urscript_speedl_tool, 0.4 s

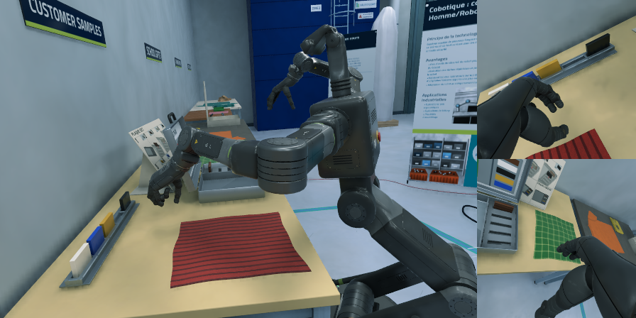R 189 151 1423, 0 100 0, -88 0 47, 96, tips 15 -12 123, 21 106 124, 4 106 125, -13 107 122, -28 104 102. L -236 341 839, -1 96 26, 100 -1 8, 28, tips 14 -25 125, 24 -68 125, 6 -69 125, -10 -40 66, -21 -39 59. Base. Camera 1245, -2 26 96, 100 7 0

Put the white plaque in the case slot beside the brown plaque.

speedl(in_tool([0.001, 0.000, 0.000, 0.00, 0.00, 0.00]), a=5) # right
rq_move(0) # right
set_thumb([0.000, 0.000, 0.000]) # right
set_index([0.000, 0.000, 0.000]) # right
set_middle([0.000, 0.000, 0.000]) # right
set_ring([0.000, 0.000, 0.000]) # right
set_little([0.000, 0.000, 0.000]) # right
speedl(in_tool([-0.157, -0.183, -0.037, 0.00, -0.01, 0.03]), a=5) # left
rq_move(180) # left
set_thumb([0.000, 0.000, 0.000]) # left
set_index([0.000, 0.000, 0.000]) # left
set_middle([0.000, 0.000, 0.000]) # left
set_ring([0.000, 0.000, 0.000]) # left
set_little([0.000, 0.000, 0.000]) # left
set_base([0.000, 0.000, 0.000])
